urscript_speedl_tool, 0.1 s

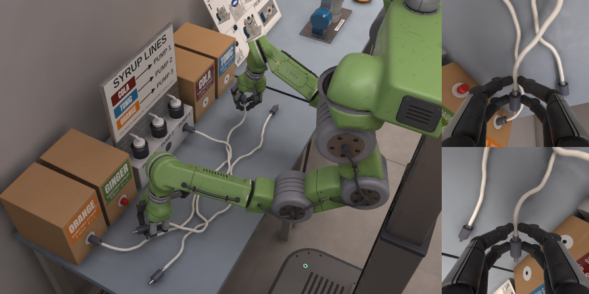R 81 1122 1237, -16 98 15, -98 -14 -14, 3, tips 18 -8 147, 18 11 147, -18 16 146, -18 -15 146. L -192 1123 740, -24 97 3, 44 13 -89, 3, tips 19 9 146, 18 -11 146, -18 -15 145, -18 15 145. Base. Camera 1198, 0 74 68, 100 0 0

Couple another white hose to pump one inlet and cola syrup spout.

speedl(in_tool([-0.009, 0.062, 0.001, -0.21, -0.03, -0.86]), a=5) # right
rq_move(255) # right
set_thumb([0.000, 0.000, 0.000]) # right
set_index([0.000, 0.000, 0.000]) # right
set_middle([0.000, 0.000, 0.000]) # right
set_ring([0.000, 0.000, 0.000]) # right
speedl(in_tool([0.102, -0.159, -0.018, 0.20, 0.00, 0.92]), a=5) # left
rq_move(255) # left
set_thumb([0.000, 0.000, 0.000]) # left
set_index([0.000, 0.000, 0.000]) # left
set_middle([0.000, 0.000, 0.000]) # left
set_ring([0.000, 0.000, 0.000]) # left
set_base([0.000, 0.000, 0.00])
